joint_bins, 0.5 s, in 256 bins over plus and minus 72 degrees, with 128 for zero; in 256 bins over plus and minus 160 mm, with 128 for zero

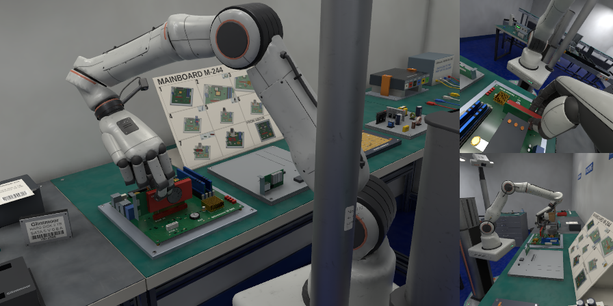R joints -31 29 82 -48 139 151, 455 220 85, 2 -18 -98, -99 -17 2, 10, tips 21 51 176, 33 82 178, 8 82 178, -14 61 79, -31 60 72. Torso joints 423. Base. Camera -427 494 534, 82 -43 -38, -48 -88 -4

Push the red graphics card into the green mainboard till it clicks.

128 129 129 130 124 131 0 129 133 125 128 125 126 128 125 126 128 128 128 128 128 128 128 128 128 128
